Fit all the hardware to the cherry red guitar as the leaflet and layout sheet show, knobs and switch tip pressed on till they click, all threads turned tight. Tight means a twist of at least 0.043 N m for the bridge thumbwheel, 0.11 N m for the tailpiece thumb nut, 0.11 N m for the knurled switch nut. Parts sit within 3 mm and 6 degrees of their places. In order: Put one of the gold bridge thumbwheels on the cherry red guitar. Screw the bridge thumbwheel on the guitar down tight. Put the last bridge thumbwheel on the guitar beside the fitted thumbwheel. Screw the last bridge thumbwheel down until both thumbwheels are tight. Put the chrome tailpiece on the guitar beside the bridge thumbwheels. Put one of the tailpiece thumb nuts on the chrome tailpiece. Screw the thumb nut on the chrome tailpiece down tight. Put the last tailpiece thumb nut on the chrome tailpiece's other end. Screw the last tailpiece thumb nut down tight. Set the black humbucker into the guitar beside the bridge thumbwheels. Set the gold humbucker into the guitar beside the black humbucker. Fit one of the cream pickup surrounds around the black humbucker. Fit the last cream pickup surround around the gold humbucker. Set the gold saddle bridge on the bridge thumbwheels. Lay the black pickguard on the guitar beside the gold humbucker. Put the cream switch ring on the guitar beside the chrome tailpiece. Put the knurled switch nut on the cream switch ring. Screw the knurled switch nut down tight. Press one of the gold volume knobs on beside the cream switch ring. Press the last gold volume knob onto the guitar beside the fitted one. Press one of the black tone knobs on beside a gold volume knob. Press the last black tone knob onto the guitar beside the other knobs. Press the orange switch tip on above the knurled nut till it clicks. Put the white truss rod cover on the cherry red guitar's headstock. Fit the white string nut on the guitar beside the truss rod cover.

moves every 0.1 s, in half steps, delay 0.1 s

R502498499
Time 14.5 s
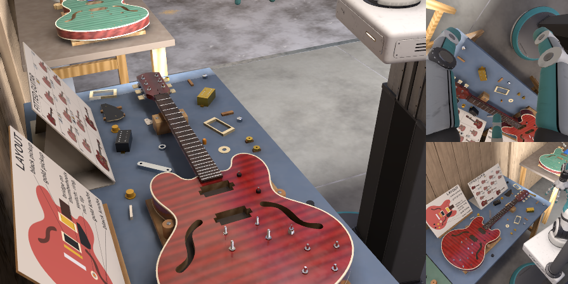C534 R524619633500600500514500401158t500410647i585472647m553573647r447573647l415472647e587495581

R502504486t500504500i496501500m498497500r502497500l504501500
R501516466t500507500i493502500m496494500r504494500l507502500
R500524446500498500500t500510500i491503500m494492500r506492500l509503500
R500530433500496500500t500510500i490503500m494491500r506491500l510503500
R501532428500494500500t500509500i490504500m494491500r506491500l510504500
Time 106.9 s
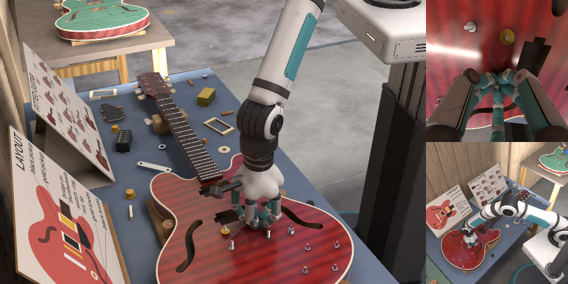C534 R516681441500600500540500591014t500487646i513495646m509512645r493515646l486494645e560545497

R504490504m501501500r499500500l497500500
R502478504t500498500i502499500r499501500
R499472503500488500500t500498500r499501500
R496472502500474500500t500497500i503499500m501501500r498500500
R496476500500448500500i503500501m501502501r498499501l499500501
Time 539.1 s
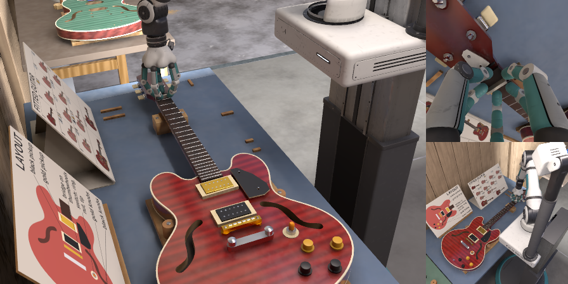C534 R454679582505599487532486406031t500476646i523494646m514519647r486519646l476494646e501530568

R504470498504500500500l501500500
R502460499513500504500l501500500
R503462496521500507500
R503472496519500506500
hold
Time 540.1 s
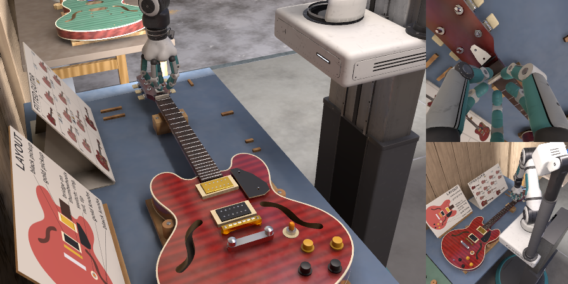C534 R455670582501600500532500405031t500476646i522493646m514519647r487519646l478493646e505522562

R502482539504508498500t500492500i508497500m505507500r495507500l492497500
R502490557509514495500t500489500i510497500m507509500r494509500l490496500
R505502567515520495500t500490500i510497500m507509500r494509500l490496500
R503514563515522495500
R505522540512516496500
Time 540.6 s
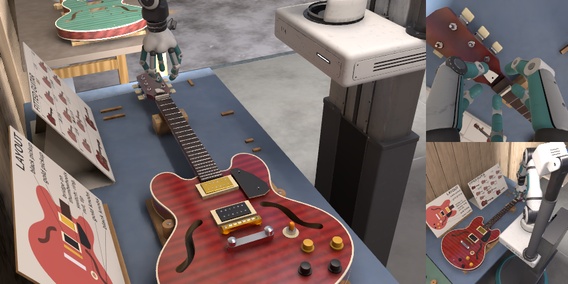C534 R455668595504600507521506402055t500464646i533489646m521528646r480528646l467489646e506522565

R503524519l498500500
R502516504502502499500
hold
R504498498
hold
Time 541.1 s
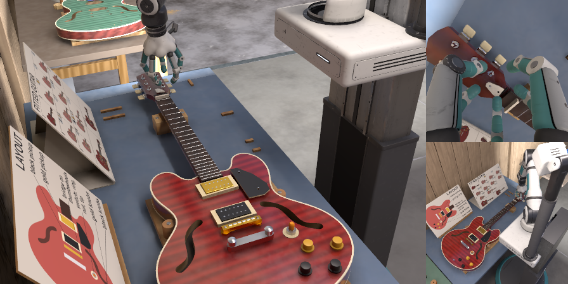C534 R455673599506599510516509402060t500462646i536488646m523531646r478531646l464488646e503527568

hold
hold
R502510499503500501500
R502520499
R502524499
R502518499
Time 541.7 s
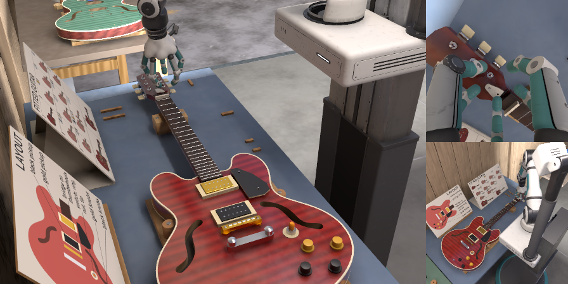C534 R455675599506599511516510402060t500462646i536488646m523531646r478531646l464488646e502528568

R502510499
R499502498
R496500497
R496498497
R499494498r498501501
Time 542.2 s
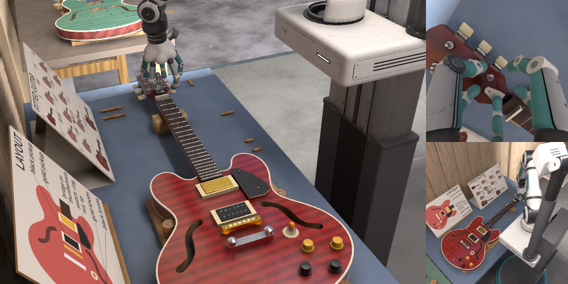C534 R454678599506599511516510402059t500462646i536488646m523531646r479530646l464488646e501530568

R501490497
R504482498
R504476498
R503480501
hold
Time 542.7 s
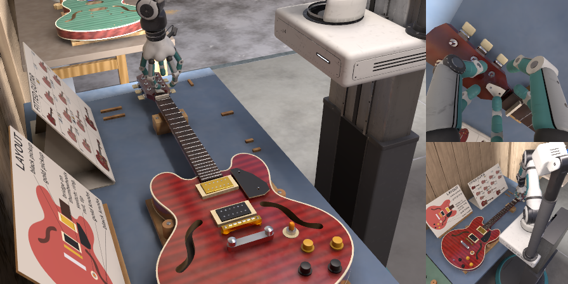C534 R454675599506599511516510402060t500462646i536488646m523531646r478531647l464488646e502528568

R502498499
hold
R504496498
R508486498
R513478495499498498500
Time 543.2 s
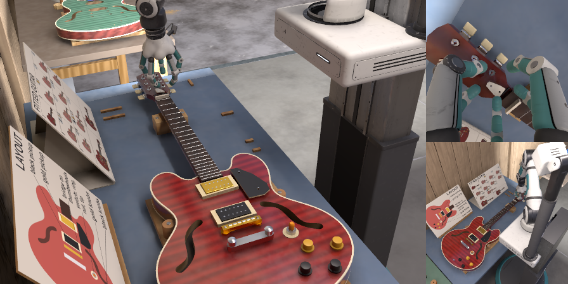C534 R454674599506599511516510402060t500462646i536488646m523531646r478531647l464488646e502527567

R523478488495492489500
R531486482488484481500
R533496481484478477500
R534502483483478475500
R529512486487484479500
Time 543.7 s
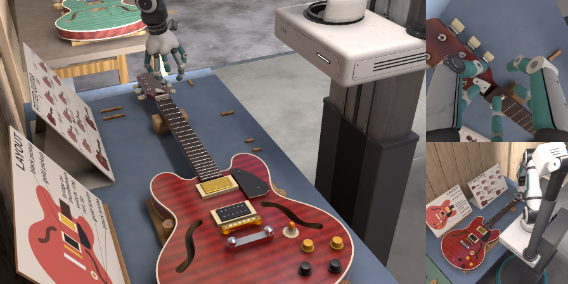C534 R460670595516599506526501404060t500462646i536488646m523531646r477530647l464488646e504526567

R520516490492490488500
R512512494
hold
hold
hold
